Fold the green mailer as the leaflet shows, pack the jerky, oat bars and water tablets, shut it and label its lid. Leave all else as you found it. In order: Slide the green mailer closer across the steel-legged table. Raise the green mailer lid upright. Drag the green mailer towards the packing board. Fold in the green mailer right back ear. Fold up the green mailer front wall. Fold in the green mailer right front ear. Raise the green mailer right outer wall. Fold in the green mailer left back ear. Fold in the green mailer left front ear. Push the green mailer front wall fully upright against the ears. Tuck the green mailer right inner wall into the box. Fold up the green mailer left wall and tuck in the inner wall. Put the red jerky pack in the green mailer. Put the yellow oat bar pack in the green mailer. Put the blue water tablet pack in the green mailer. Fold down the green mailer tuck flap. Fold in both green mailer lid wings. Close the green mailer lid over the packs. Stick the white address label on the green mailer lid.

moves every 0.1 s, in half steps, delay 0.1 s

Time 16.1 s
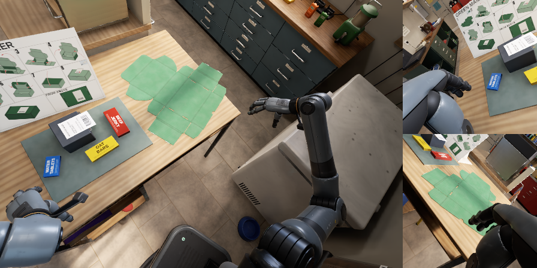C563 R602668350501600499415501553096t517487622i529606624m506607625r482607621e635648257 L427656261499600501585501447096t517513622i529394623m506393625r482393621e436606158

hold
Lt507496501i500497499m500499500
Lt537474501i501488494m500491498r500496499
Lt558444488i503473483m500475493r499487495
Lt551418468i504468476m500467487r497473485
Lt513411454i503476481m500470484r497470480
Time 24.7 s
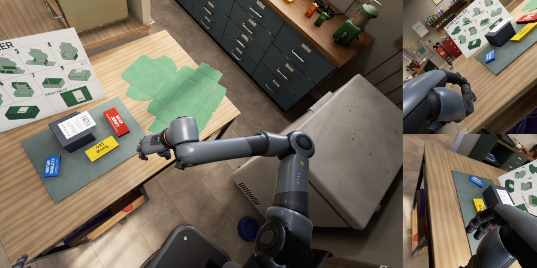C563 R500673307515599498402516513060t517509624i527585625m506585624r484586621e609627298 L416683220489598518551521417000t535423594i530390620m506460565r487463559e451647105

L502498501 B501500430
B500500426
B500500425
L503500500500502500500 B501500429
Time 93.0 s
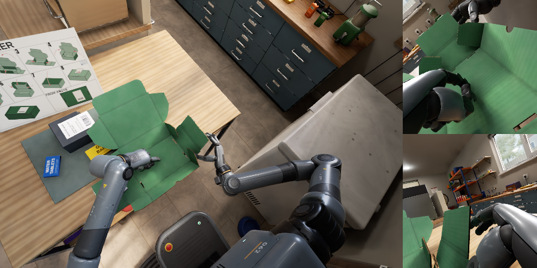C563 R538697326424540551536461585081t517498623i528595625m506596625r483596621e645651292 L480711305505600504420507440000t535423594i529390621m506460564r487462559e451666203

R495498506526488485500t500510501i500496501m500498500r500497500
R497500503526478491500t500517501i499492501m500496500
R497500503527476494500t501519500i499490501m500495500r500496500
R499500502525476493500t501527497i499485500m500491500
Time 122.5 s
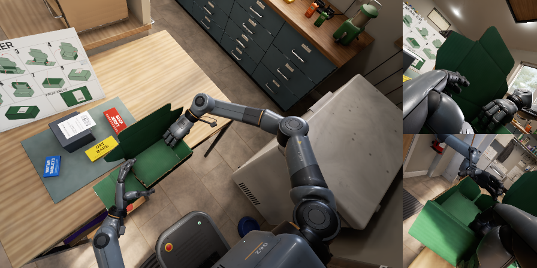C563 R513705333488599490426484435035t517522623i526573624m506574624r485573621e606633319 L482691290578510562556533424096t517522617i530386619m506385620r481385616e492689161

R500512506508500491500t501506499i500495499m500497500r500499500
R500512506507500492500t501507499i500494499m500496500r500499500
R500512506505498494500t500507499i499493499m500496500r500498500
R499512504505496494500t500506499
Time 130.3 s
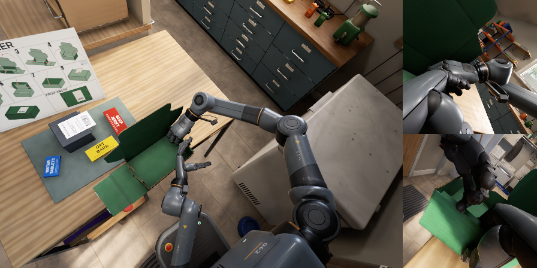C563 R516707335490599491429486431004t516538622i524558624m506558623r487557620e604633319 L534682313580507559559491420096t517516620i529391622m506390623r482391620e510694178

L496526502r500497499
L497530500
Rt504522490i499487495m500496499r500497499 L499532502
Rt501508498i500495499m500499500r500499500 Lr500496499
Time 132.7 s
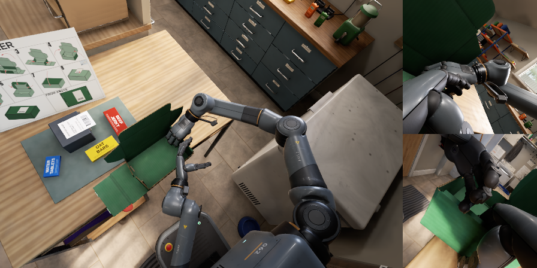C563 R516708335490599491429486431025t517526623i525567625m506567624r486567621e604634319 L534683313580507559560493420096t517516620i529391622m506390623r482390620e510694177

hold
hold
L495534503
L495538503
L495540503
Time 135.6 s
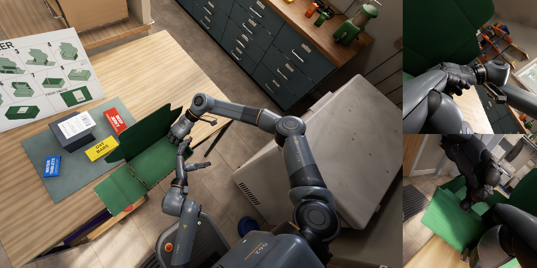C563 R516709335490599490429486431004t517538623i524558624m506557624r487557621e604634319 L534682314580507559560492420096t517516620i529391622m506390623r482389619e510694178

Rt502512496i499494498m500497499r500497499 L494492500
Rt502509497i500495498m500498499 L494494500
Rt501507498i500496499r500498499 Lr500498499
Rt501506498i500497499r500497499 Lr500501500
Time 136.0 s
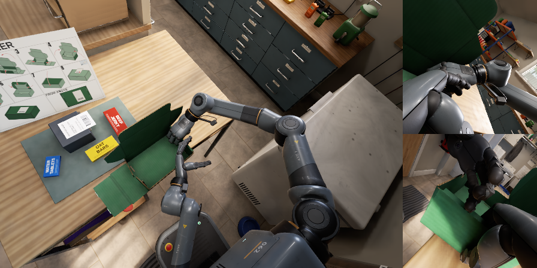C563 R516709335490599490429486431005t517536623i525558624m506558624r487557621e604634319 L533681314580507559559488420096t517516620i529391622m506390623r481384617e511694178

Rt501505498i500498499m500499499 Lr500502500
Rt501504499r500498499 Lr500503501
Ri500498500m500499500 Lr500503501
Rt500504499i500499500 Lr500503502
Rt500503499m500499500 Lr500503502
L501500498r500503501
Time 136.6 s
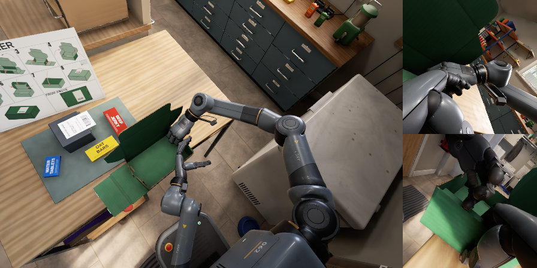C563 R515709335490599490429486431007t517536623i525559624m506558625r487557621e604634319 L533681314580507559559487420096t517516620i529391622m506390623r482388619e511694178

L503500497
Rr500499499 Lr500501500
hold
hold
Rt500501500i500499500r500499500 L497500503
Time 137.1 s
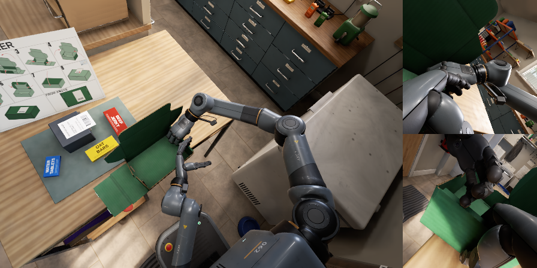C563 R515709335490599490429486431007t517535623i525559624m506558625r486557621e604634319 L534681314580507559559487421096t517516620i529391622m506390623r482390619e512694178

Rt499500500i500499500m500499500 L496502505
Rt500499500i500501500m500501500r500501500
Rt500498500i500502500m500502500r500502500 L497502503
Rt500498500i500503500m500503500r500503500
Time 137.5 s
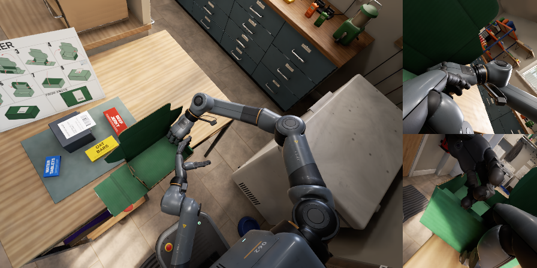C563 R515709335490599490429486431009t517534623i525560625m506559625r486559621e604634319 L533681314581507559559487420096t517516620i529391622m506390623r482391619e511694178

Lr500499500
Rm500502500r500502500
Rt500499500m500502500r500503500
hold
Rt500499500
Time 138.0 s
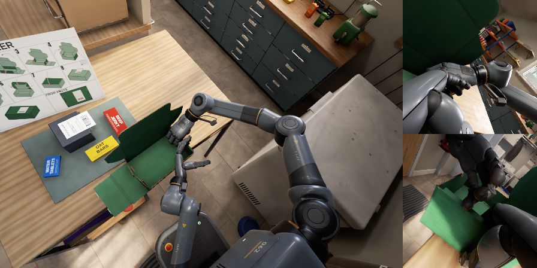C563 R515709335490599490429486431014t517532623i525562625m506563625r486563621e604634319 L533681314580507559559487420096t517516620i529391622m506390623r482390620e511694178

Rt500499500
hold
R500498497
R500496497
hold
R501500498
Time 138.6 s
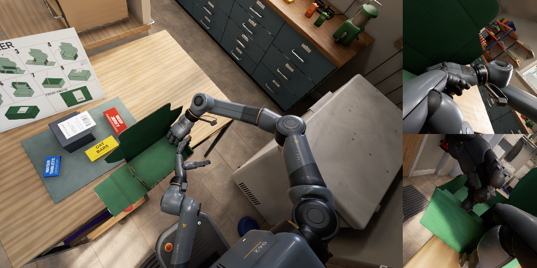C563 R515709335490599490429486431015t517531623i525562625m506563625r486563621e604633319 L533681314580507559559487420096t517516620i529391622m506390623r482390620e511694178

Ri500501500
Lr500499499
Rt500503500i500496500m500496500r500496500 L509500487
Rt500504500m500495500r500495500 L539496446
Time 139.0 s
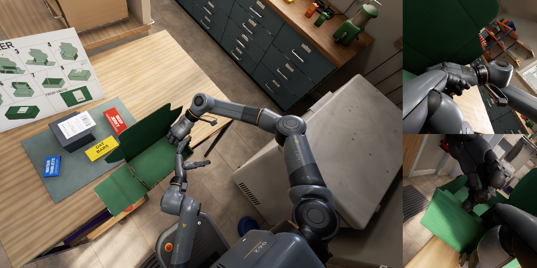C563 R516709335490599490429486431014t517532623i525562625m506562625r486562621e604633319 L534681313580507559559487420096t517516620i529391622m506390623r482390619e512694177

Ri500495500m500495500r500495500 L558500421
Rt500504500i499495500m500494500r500494500 L544516437
Rt500499500i500499500m500497500r500495500 L520528467
Rt500504499i500498499m500499499r500495500 L504528493r500501501
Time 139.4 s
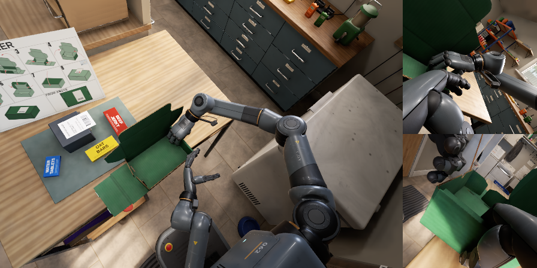C563 R516709334490599490429486431007t517533624i524558625m506557625r487556622e604634319 L543684301580507559560488421096t517516620i529391622m506390623r482389619e519691164

Rt501508497i500497498r500498499 L493520505
Rt501512496i500495497m500499498r500498499 L489510509
Ri500495499m500498499 L489502512
Ri500495499m500497499 L492500509
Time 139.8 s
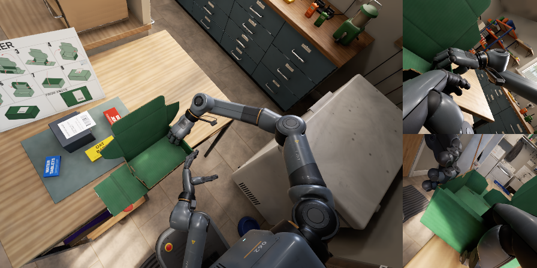C563 R516709335490599490429486431006t517535623i524557624m506557624r487556622e604634319 L541687302581507559559487420096t517516620i529391622m506390623r482390620e517691166

Rt501509498 L496496505
L500488500
L501476498r500498499
L499468507e504502511
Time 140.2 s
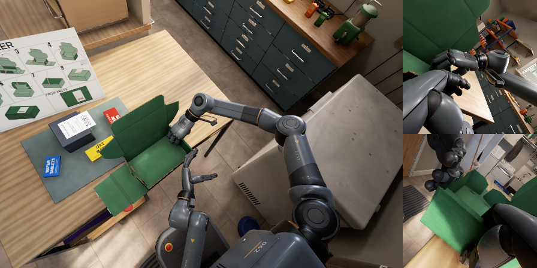C563 R516709335490599490429486431005t517535623i524557625m506557624r487556622e604633319 L541684303581507559559487420096t517516620i529391622m506390623r482391620e517691166

L490468523500498500500r500498499e500506527
L469480550500494500500
L459496562500494500500
L473508540
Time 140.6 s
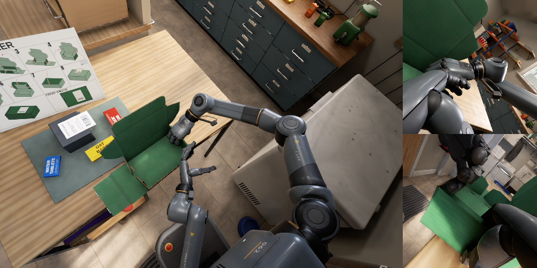C563 R516709335490599490429486431006t517535623i524557625m506557624r487556622e604634319 L535680312579507561562487422096t517516620i529391622m506390623r482390619e516693176

L491518511
L498526499r500501500
L500532497
L501538498r500499500
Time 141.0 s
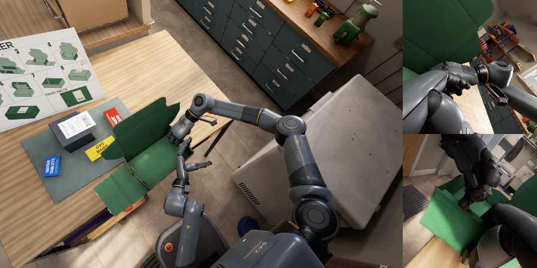C563 R516709335490599491429487431006t516535623i524557625m506557624r487556622e604634319 L534682313578506562562490422096t517516620i529391622m506390623r482393620e514693177

L500540500
L500540500491500498500r500495499
hold
Lr499493498
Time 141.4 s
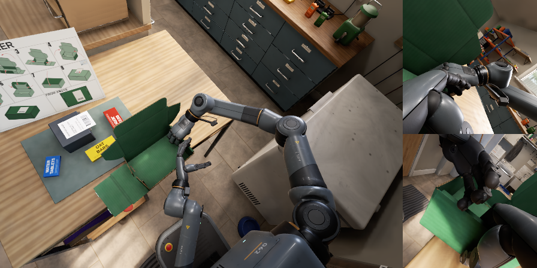C563 R516709335490599491429487431006t516535623i524557625m506556624r487556622e604634319 L534683313578506563563494422096t517516620i529391622m506390623r482394621e514693176

L503534500r499492497
Lr499492497
Lr499491497
Rt502507498i500497499m500499499r500498499 L500528500
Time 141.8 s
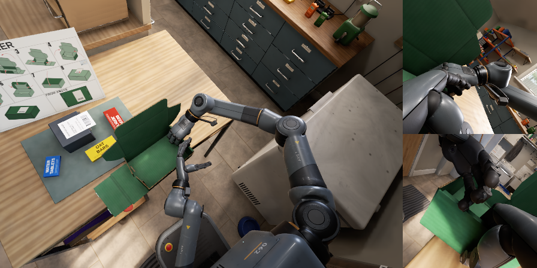C563 R516709335490599491429487431006t516535624i524557625m506556624r487556622e604634319 L534683313578506563563494422096t517516620i529391622m506390623r482392620e514693176

Rt500502500i500499500m500499500r500499500 L500508500r499491497
Rt500499500i500501500m500501500r500501500 L496488499
R499498502t500499500i500502500m500502500r500502500 L485474492r499493497
R499492502501502498500t500501500i500500499m500500499r500500499 L464468477t500495502i500503502m500504502r500505501e466500484
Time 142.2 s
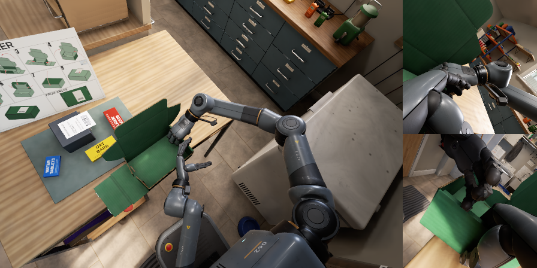C563 R516709335490599490429486431009t516533624i524558625m506558625r487557622e604634319 L533680313578508562562489423096t517516620i529391622m506390623r481385618e515693176

R500472500511504491500t500500499i500500499m500501500r500501500 L427472450t500490503i499508503m500510501r501516503e412496455
R498452499516504485500t500495500i500504500m500504500r500504500 L400482432502500501500t500488503i499512503m500512501
R495430496512504486500t501489499i501511500m500511500r499509499 L399492430508498515500i499510502m500511501
R498424493506502490500t501484500i501516501m500515500r499513499 L412502439515494529500i499509500m500512500r501508500
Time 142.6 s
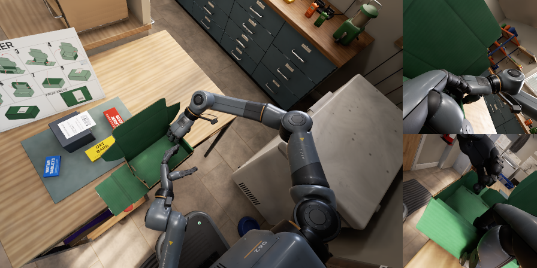C563 R515699335498600499427498432017t516529624i525562624m506562624r486561621e606625320 L514676300577510563564493423087t517505624i528402625m506402624r483400621e495690163

R500430494t501489500m500513500 L423510449521490542500t500499500i499511500m500512500r501512500
R495446488500504497500r499510500 L427516455526488552500i499511500m500512500r501513500
R481468467500514494500t500499500 L429518457526488555500t500495500i499511500m500512500r501513500
R468492445501524490500 L433518449524488555500t500489500i499511500m500510500r501512500
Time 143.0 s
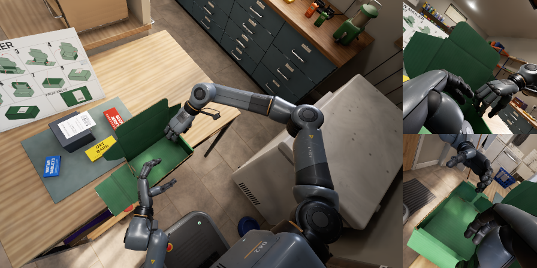C563 R514687331502600500423502436040t517518623i526575625m506575624r485574621e607617320 L497679290565524572565531431070t517503624i527415625m506416625r484414621e487683150

R463514433503530484500 L440516435522488557500t500488500i500504500m500505500r500505500
R467534434504526483500 L445520420519488557500t500489500i500505500m500503500r500505500
R481560455503516487500 L451528407517488557500t500489500
R493578478502508494500 L459538404515486556500t500499500m500502500
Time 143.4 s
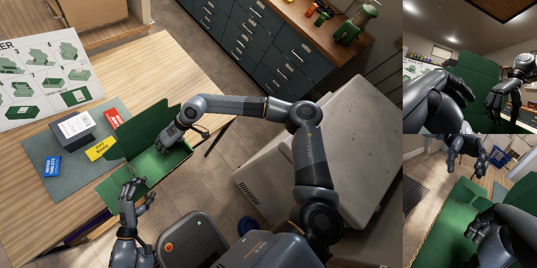C563 R507694318514599502414513451040t517518623i526575625m506575624r485575621e601615321 L483684273544537582549566443050t517488624i526422625m506422625r485422621e489674134

R499580492 L474546411515484556500t500501500m500501500r500500501
R500566497 L489554427515482556500t500497500r500500501
R500544500 L508572448516478554500i500502500m500501500
R500526500 L523588462519476551500t500499500i500500499m500499500r500501500
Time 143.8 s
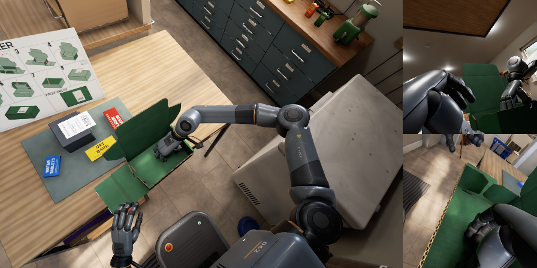C563 R507708317514599502413513452040t517518623i526574625m506574624r485575621e598622321 L480697257515540590523588458046t517486624i526424625m506424625r485422622e506670127

R502518501i500501500 L533592471517476547500t500498500
R503520503m500502501 L531580479514480536500i500499500m500499500
Ri500504500 L517546493507490519500
R505518504m500503502
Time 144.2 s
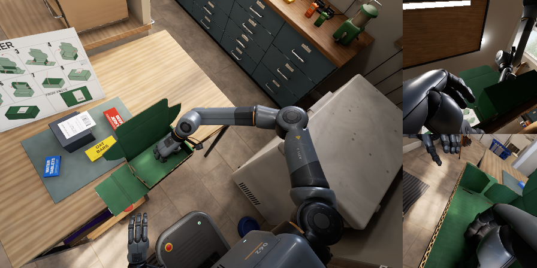C563 R507709317513599502413512452038t517518623i526572624m506573623r485575621e598623321 L485712252492530595502595470045t517484624i526423625m506423625r485423621e519675133

Ri500505501m500504502
Ri501506501m500505502
hold
Ri501507501m500506502
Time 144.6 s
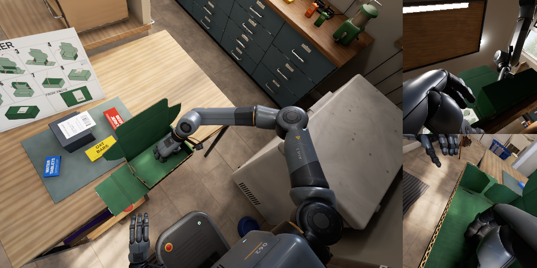C563 R507709317512599502413512452038t517518623i526572624m506573623r485575621e598623321 L485712252492531595502595469044t517484624i526423625m506423625r485423621e519675133

Ri501507502m500506503 L496502505
Ri501508502m500506503
Rm500506503
Ri501509501m500507503
hold
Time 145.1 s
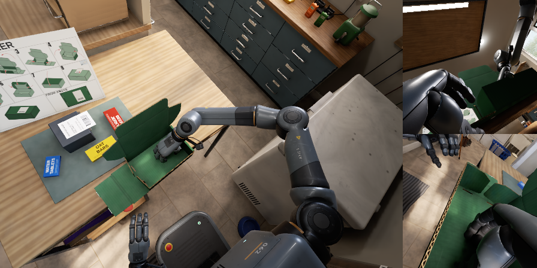C563 R507708317512599502413512452039t517518623i526573625m506574624r485575621e598623321 L485712252493531595502595469044t517484624i526423625m506423625r485423621e519675133

Ri501509501 L497502503
R503520503m500507503 L496538517504492501500
R503524503i501510501 L493584539510480501500
Rm500508503 L481576558511482499500e488554580
L464536572507492501500e459544565
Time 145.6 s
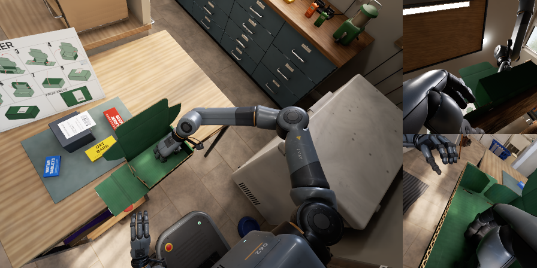C563 R507708317512599502413511452039t517518623i526573625m506574624r485575621e598623321 L483723257484526595505597475044t517484624i526423625m506423625r485423621e519683146

Ri501511501m500508503 L455510564506500502500e457532550
L461502545504504501500e461520535
Rm500509503 L470484522498514499500
Ri501512500 L479462503491526498500
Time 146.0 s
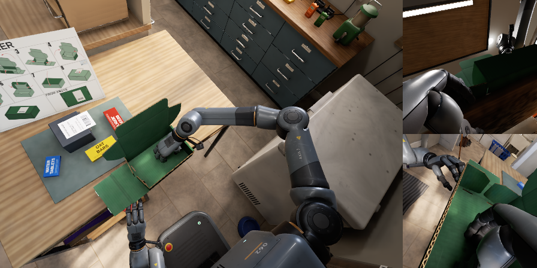C563 R507708317512599502413511452039t517518623i526573625m506574624r485575621e599623321 L475724269485521597503598480044t517484624i526423625m506423624r485423621e509688153

L486444495486536498500e439476452
Rm500509503 L490430499482544500500
L493422505476548503500
L496420507473550506500
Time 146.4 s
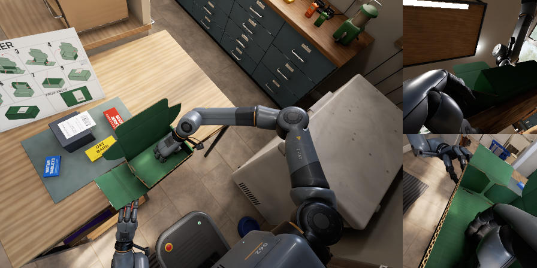C563 R507708317512599502413511452041t517518623i526577624m506574624r485575621e599623321 L474713268508530595497595470043t517484624i526424625m506424624r485423621e497683145

Ri501508501m500510503 L495422512472552508500i500497500
L495428514474552509500
Ri501507501 L493438518477556512500i500496500
Rm500511504 L491454519481558513500i500496500m500499500r500499499
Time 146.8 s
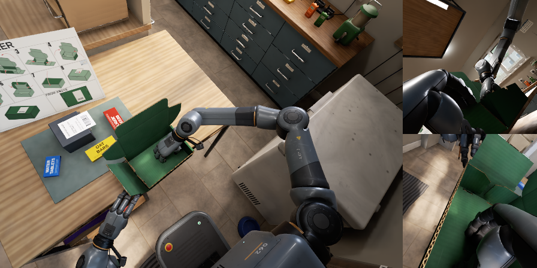C563 R507708317512599502413511452041t517518623i526577624m506574624r485575621e599623321 L475695269543552574473586456044t517484624i526424625m506423624r485423621e459663146

L489466525484550512500t500506500i501491500m500493500r499494500
Ri501506501 L491472532484538512500i501493500m500492500
L479482551489520509500i500497500m500492500
Rm500512503 L460494576493504508500m500495500
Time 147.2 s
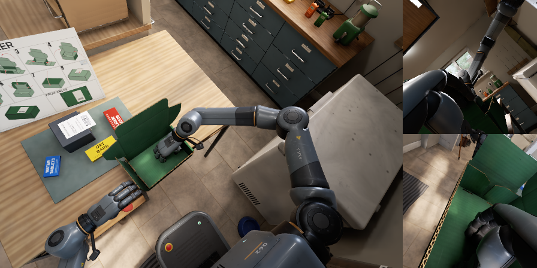C563 R507708317512599502413511452041t517518623i526577625m506574624r485575621e599623321 L473688274558565550450576458055t517488624i527416625m506417624r484418621e444654162

Ri500505501m500512503 L460502582496496505500m500496500
L475500571496492505500m500498500
L500500558493492508500
Ri500504501m500513503 L522504548488496514500m500500501
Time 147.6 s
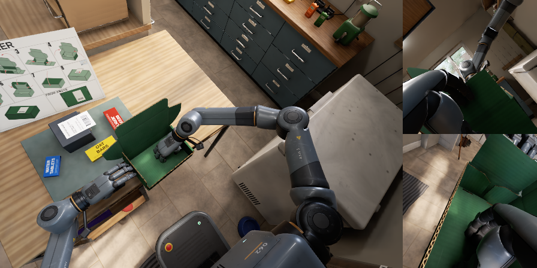C563 R507708317512599502413511452041t517518623i526577625m506574624r485575621e599623321 L467687289554569549449573454058t517490624i527417625m506414624r484417621e441655175

L533514542483498517500
L532524536481500518500m500500501
Ri500504501m500513503 L525536529484500518500
L518544521487500515500m500499500
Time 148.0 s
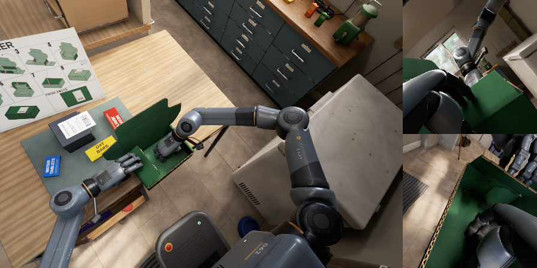C563 R507708317512599502413511452041t517518623i526576625m506574625r485575621e599623321 L474691296544580540441560446056t517490624i527417625m506416625r484417621e439651183

Ri500503501m500514503 L509534514489500509500
L500516506m500501500
Ri500503500
hold
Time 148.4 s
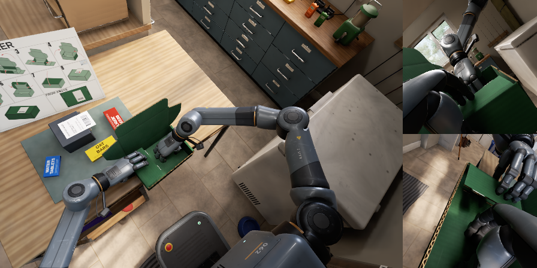C563 R507708317512599502413511452041t517518623i526576625m506575625r485575621e599623321 L476696298539585536437553443057t517490624i527417625m506415625r484417621e438651185

Ri500502500 Lm500501500r500501500
R503522503 L498512506495500506500t500497500i500502500r500505500
R503518503 L498522511487502515500t500493500i500504500m500502500
R503516503 L497526513481502518500
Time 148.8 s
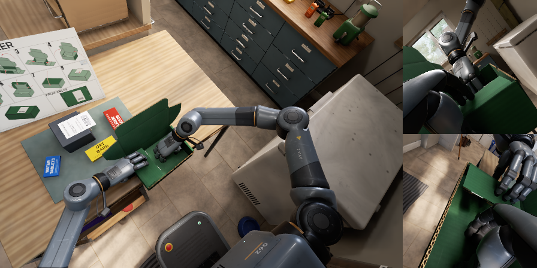C563 R507708317512599502413511452041t517518623i526576625m506575625r485575621e599623321 L476697298537587534436550442056t517489624i527417625m506415625r484420621e438650186

Ri500501500 L498526511480500520500t500494499i500504500m500503499
L498522509483500520500t500495499i500504500r500502499
Ri500500499 L498518506486500517500t500495499i500505500m500503500
Ri500499500 L499516504485500514500i500505500m500503500
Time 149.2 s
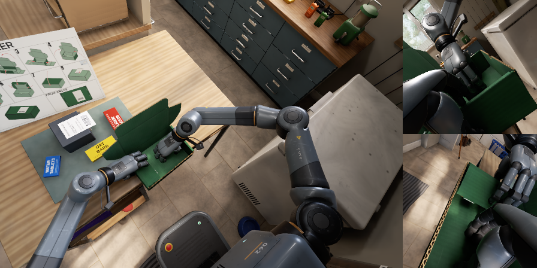C563 R507708317512599502413512452042t517518623i526577625m506576625r485575621e599623321 L475702299522595520429530436047t517483623i526421625m506419624r485423621e435642194

Ri500499500 L499516502485500514500t500496500i500505500r500501500
Ri500499500 L499514502488500514500t500496500m500503500
Ri500499500 L497512503489502512500t500496500i500504500
Ri500499500 L496512502491502511500i500504500m500503500
